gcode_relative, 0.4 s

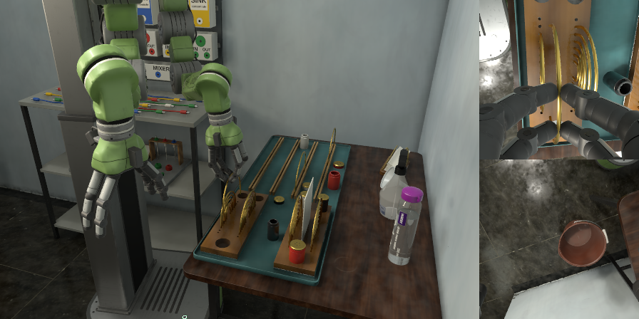R 202 -536 275, 0 0 -100, 48 88 0, 126, tips 18 -74 147, 18 74 147, -18 74 147, -18 -74 147. L 331 -188 167, 15 -2 -99, 97 -17 15, 0, tips 18 8 147, 18 -8 147, -18 -8 147, -18 8 148. Base. Camera 511 -1138 698, -14 88 -45, 99 16 -1

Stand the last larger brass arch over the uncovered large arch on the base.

T2 G91 G1 X-0.1 Y-0.1 Z-25.7
